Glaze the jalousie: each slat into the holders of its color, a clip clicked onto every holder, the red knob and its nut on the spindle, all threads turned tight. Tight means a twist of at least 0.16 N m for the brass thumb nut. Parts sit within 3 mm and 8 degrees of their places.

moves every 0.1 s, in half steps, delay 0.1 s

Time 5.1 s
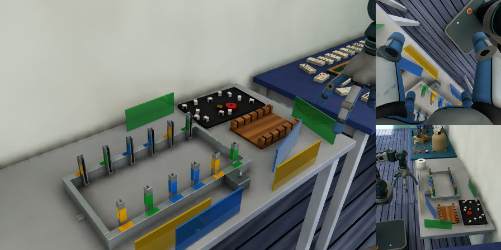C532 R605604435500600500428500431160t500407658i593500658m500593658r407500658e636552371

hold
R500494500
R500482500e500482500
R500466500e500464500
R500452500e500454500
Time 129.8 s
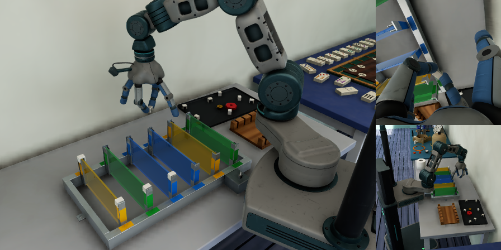C532 R469635490504600498545500589012t500485656i598500656m500516657r403500656e530542471

R445498408498524496500
R446498409497526498500
R446502409497526498500e453516470
R447506412497524498500
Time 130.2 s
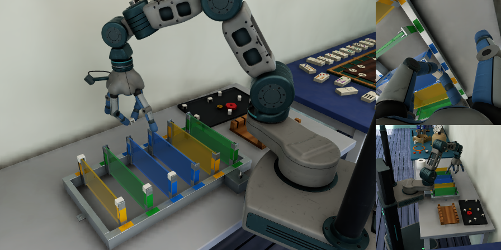C532 R457635470506600496561500579012t500485656i598500656m500516657r403500656e520544464

R452514420497522498500
R456520427497522498500
R471524453498516499500
R487526480498510499500
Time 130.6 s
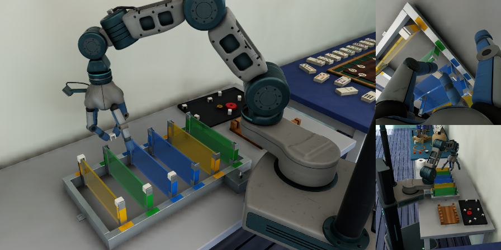C532 R446638453507599492574500568012t500485656i598500656m500516657r403500656e509548457

R498516496
R500506500
hold
hold
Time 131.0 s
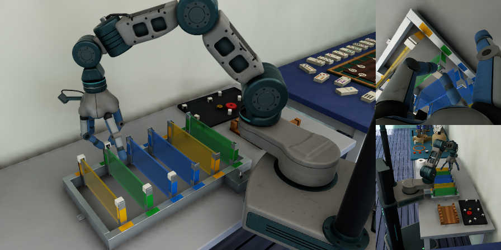C532 R444641450508599491577500564012t500485656i598500656m500516657r403500656e506549456

hold
R498502503500502500500
R496506507499506502500
R497508505
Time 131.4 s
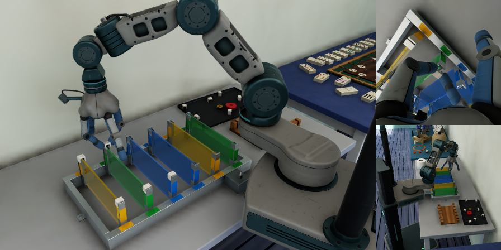C532 R444642450507599491577500563012t500485656i598500656m500516657r403500656e506550456

R499510502
R500512500
R500512500
R500510500
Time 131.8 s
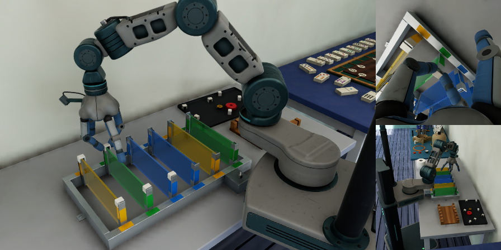C532 R444644451506599491578501562012t500485656i598500656m500516657r403500656e506550456

R500510500
R500512500
R500516500m500468477
hold
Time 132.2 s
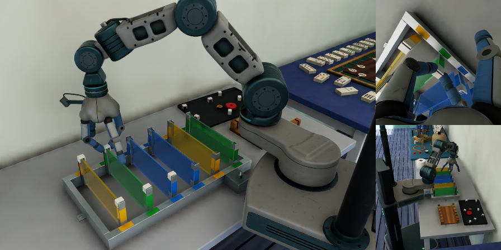C532 R444645451506599491578501562011t500485656i598500656m500515657r403500656e505551456

R498500499t500520488m500466475
hold
hold
R500502500
hold
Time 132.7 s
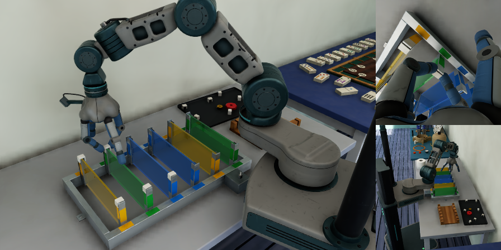C532 R444645451506599491578501562011t500485656i598500656m500515656r403500656e505551456

hold
R499502497501500498500t500518490m500470480
Rt500508496m500487493
Rt500499500m500501500
R499498497t500497500m500502500
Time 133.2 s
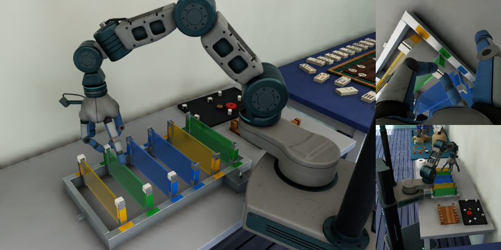C532 R444645451507599491578500562013t500485656i598500656m500516657r403500656e505551456

R501478498t500495500m500504500
R503458499t500491500i511500494m500507499r489500494
R506458509500498500500t500493501i515500491m500508500r485500491
R515472521500494500500t500498501i515500491m500503500r483500490
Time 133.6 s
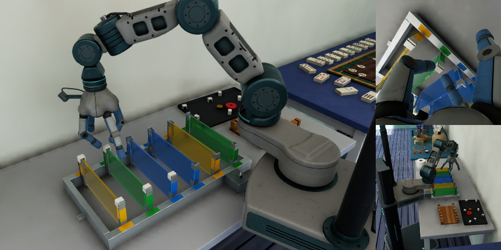C532 R444640451507599491578500563026t500477656i602500653m500522657r398500654e506549456

R529480547500488500500i514500491m500500501r484500489
R547484568502484501500i511500492r487500490
R556494583502482501500i510500492
R559506587502480501500m500499500r495500496
